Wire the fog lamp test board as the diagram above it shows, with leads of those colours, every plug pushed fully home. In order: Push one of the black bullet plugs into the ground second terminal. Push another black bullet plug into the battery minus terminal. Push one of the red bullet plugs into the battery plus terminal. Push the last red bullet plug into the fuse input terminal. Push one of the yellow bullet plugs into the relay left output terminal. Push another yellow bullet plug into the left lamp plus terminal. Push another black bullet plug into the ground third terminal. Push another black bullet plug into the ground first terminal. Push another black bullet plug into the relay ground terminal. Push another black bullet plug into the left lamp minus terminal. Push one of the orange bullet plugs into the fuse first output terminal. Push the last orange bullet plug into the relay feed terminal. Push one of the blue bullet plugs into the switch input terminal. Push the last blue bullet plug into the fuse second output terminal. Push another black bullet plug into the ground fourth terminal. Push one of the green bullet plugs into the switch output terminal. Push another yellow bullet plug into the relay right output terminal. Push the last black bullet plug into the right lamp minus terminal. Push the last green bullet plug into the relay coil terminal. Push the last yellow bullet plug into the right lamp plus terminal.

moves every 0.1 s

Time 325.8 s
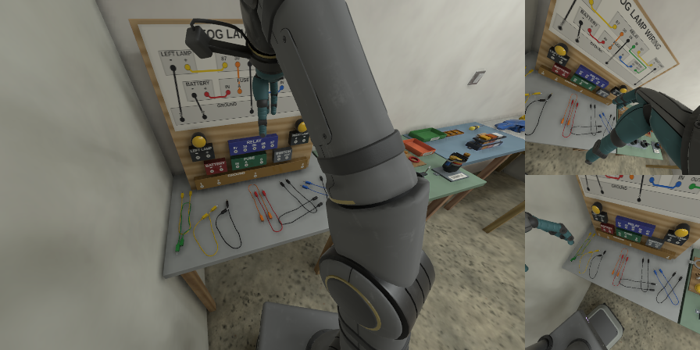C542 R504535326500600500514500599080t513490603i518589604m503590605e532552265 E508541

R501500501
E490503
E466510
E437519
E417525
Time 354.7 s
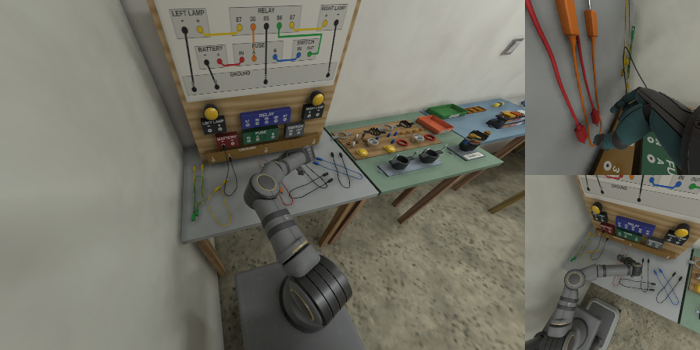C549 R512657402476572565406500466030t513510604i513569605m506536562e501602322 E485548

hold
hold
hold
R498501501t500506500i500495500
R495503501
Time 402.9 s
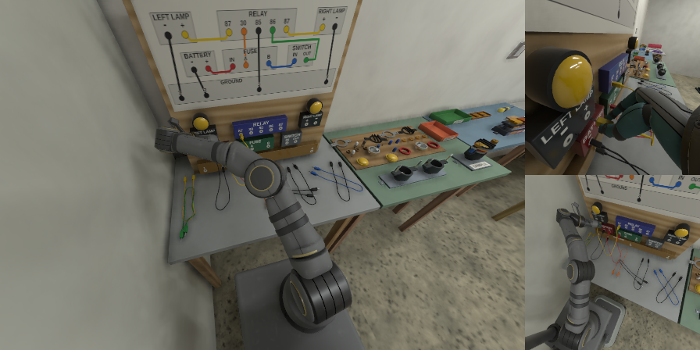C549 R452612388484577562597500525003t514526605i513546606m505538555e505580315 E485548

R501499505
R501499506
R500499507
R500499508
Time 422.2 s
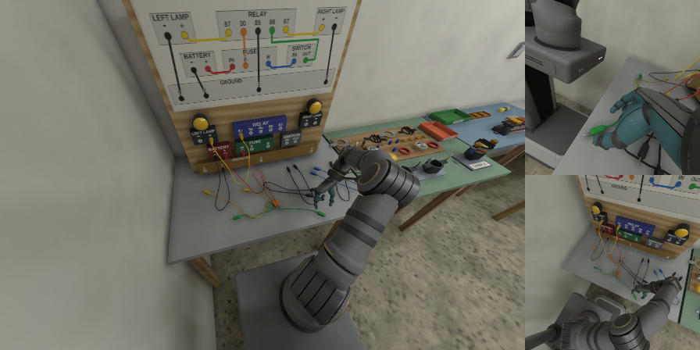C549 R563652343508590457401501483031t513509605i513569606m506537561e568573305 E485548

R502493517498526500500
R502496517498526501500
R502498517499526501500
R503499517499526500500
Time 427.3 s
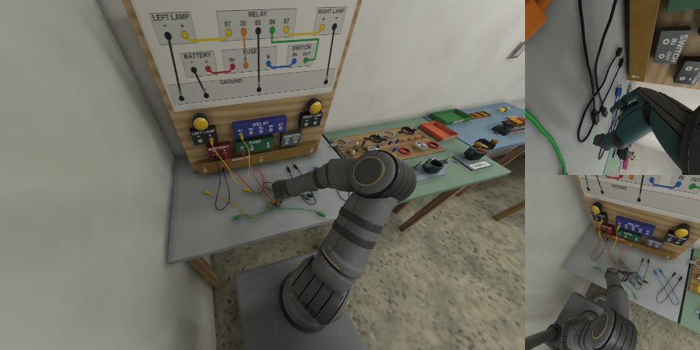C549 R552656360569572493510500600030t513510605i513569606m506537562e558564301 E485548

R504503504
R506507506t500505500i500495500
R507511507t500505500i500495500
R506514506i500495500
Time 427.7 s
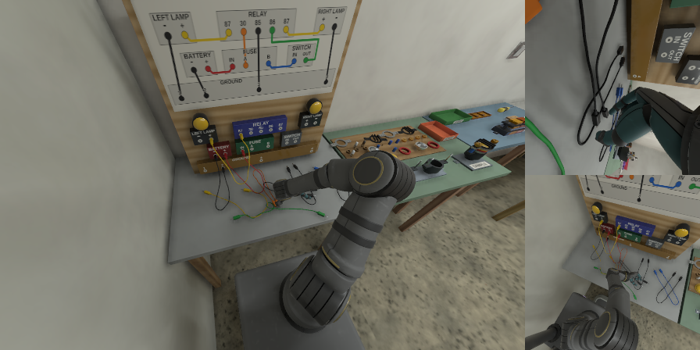C549 R553658361569572493510500600022t513515605i513564606m506537562e559565303 E485548

R504516503t500505500i500494500
R502514502501499501500t500505500i500494500
R501511500t500505500i500494500e505509506
R500506500t500505500i500494500e505506503
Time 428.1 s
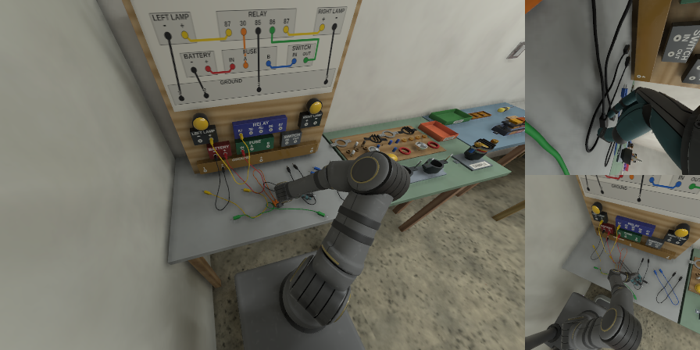C549 R554663363569572494509500600012t513522605i513556606m506537562e560568305 E485548

R500503500500500500500t499505500i500494500
Rt499506500i500494500
Rt500506500i501494500
Rt500506500i501493500
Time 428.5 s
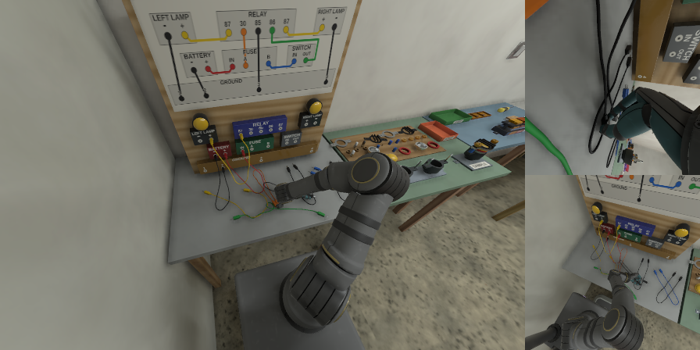C549 R554664363569572494509500600003t512527605i513550606m506537562e561569306 E485548

Rt501504499i501496499
Rt501508497i501491496m500500499
Rt501512495i502487494m500500497
Rt501514495i502487494
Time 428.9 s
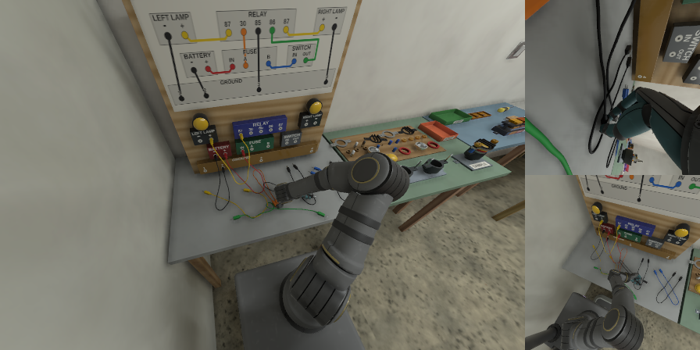C549 R554664363569572494509500600002t513528605i513547606m506537561e561569306 E485548

Ri502488495m500500497
Rm500500497
Rt502513496
hold
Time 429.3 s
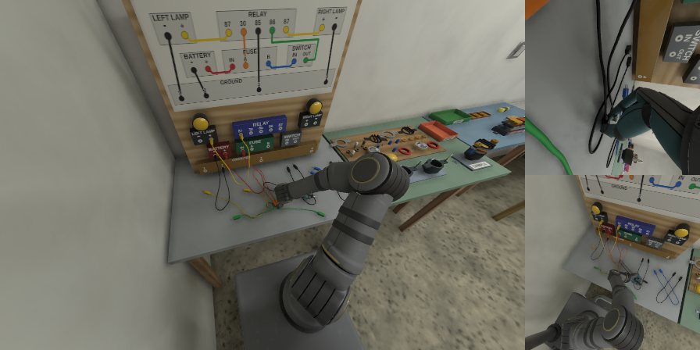C549 R554664363569572494509500600001t512528605i513548606m506537558e561569306 E485548

Rm500500497
R500498500
R500493500500499500500
R500485500499497500500m500500498
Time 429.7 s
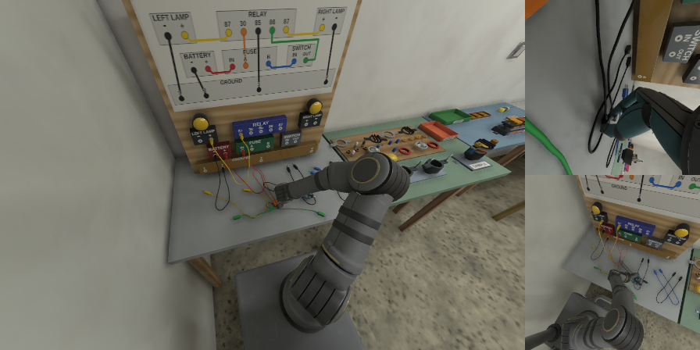C549 R554663362569572494509500600001t512528605i513548606m506537555e561569305 E485548

R499474500499495500500
R497468502500492500500
R490468504500486500500e492475470
R485474507500480500500
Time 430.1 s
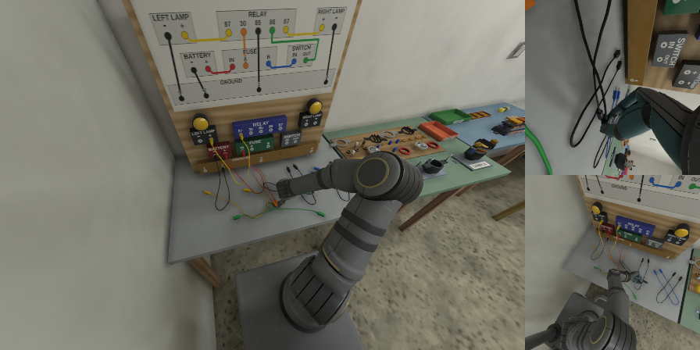C549 R553654363569572499501500600001t512528605i513548606m506537553e559561298 E485548

R480482509500477500500
R478488510500475500500
R477493511500475500500
R477495511500474500500
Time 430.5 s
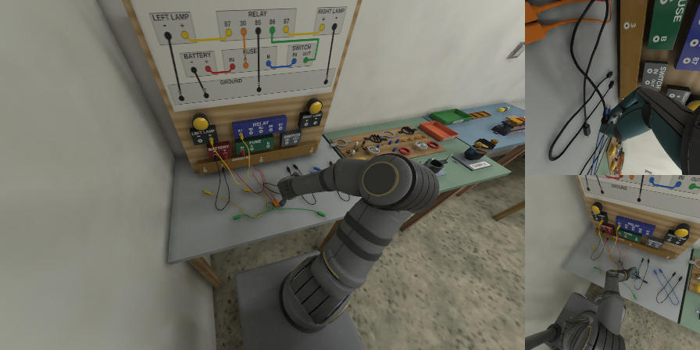C549 R546649367567572517475500597001t512528605i513548606m506537553e557557292 E485548

R477497511500475500500e505499492
R477498511500474500500
R477499511500475500500
R478500512500475500500
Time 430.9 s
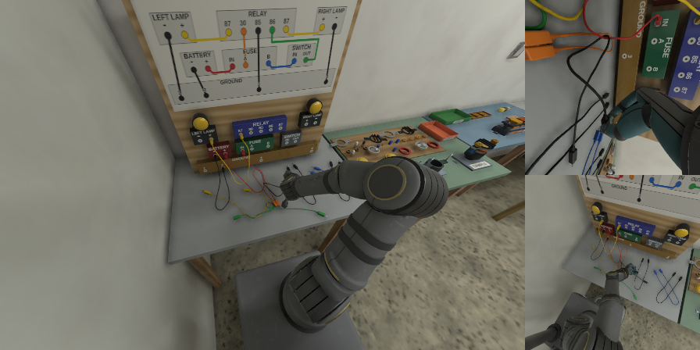C549 R539649371560572535449500586001t512528605i513548606m506537553e558556289 E485548

R477500512500475500500
R478501512500474500500
R478500512500474500500e520512503
R478501512500474500500e522515504
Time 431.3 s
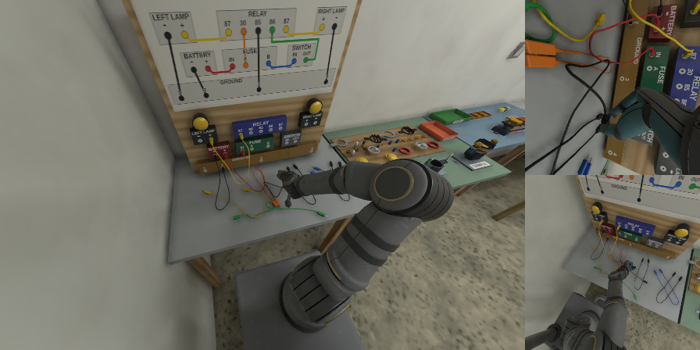C549 R531649375548572550428501569001t512528605i513548606m506537553e562558289 E485548

R478500513501475500500
R478500513501475500500
R478500513501475500500
R478500513500474500500
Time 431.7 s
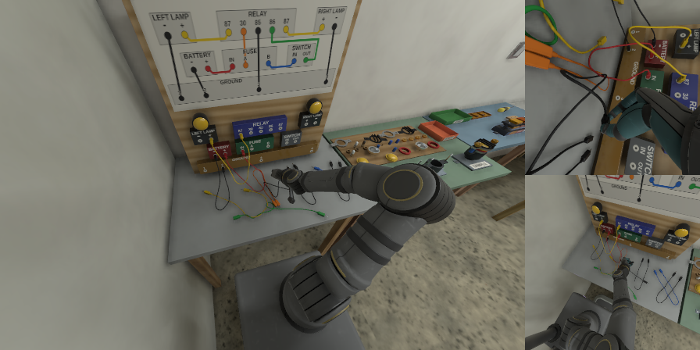C549 R523649379533571562411500547001t512528605i513547606m506537553e568563291 E485548

R478501514500474500500
R479501515500474500500
R479501515500475501500
R479502516500475501500
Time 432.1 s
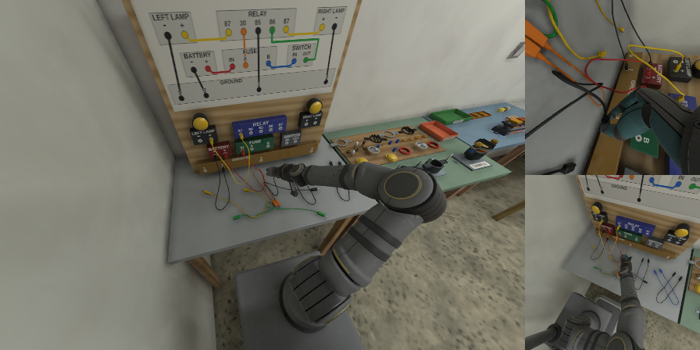C549 R516649384514571569402501520001t512528605i513547606m506537553e573570296 E485548

R478503518500475501500
R478505521500475500500
R479507525500476500500
R482510528500478500500
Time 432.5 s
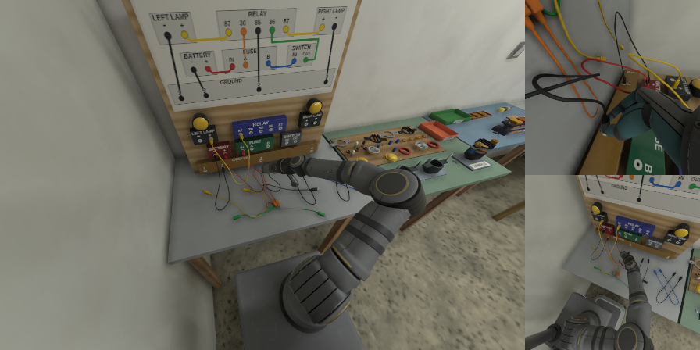C549 R509650389497571570400500496001t512528605i513547606m506537553e574579303 E485548

R486512529500483500500
R490513527501488500500
R494511522501493500500
R496508516500496500500
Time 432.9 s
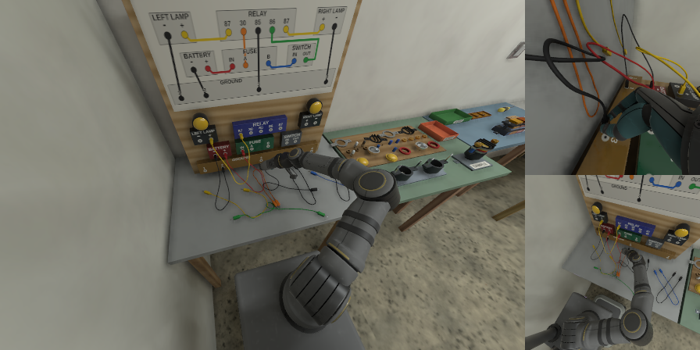C549 R504654399483571568403500476001t512528605i513547606m506537553e572588312 E485548

R498504509500498500500
hold
hold
hold
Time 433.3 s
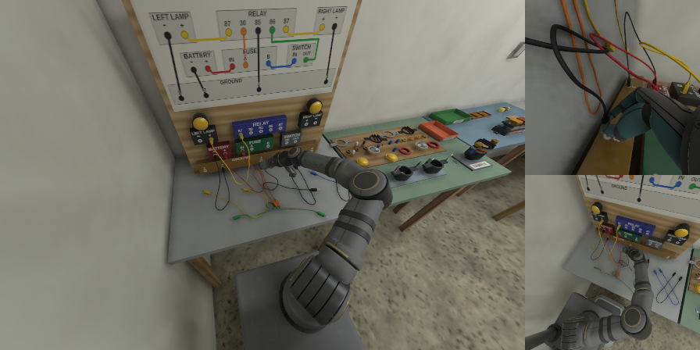C549 R504655401482571568403500474001t512528605i513547606m506537553e570590314 E485548

hold
R499499501
R497498503
R497498505
R497499506
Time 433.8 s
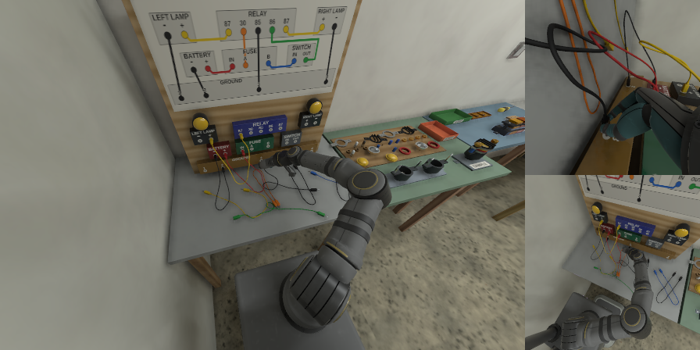C549 R503655402482571568403500475001t512528605i513547606m506537553e570590314 E485548

R498500507
R498500507
R498500506
hold
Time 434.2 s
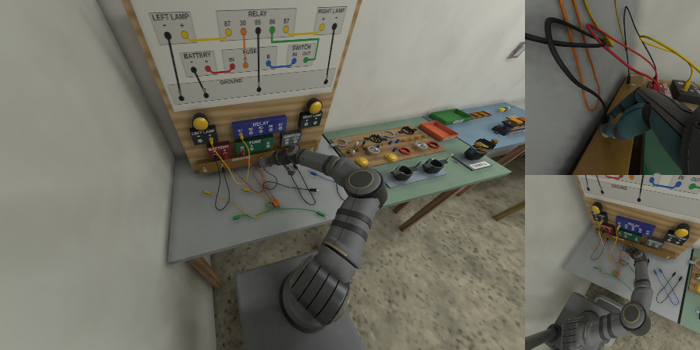C549 R502655404482571568403500474001t513528605i513547605m506537553e568591316 E485548

hold
hold
R500500505
R500500508t503521492i504482492
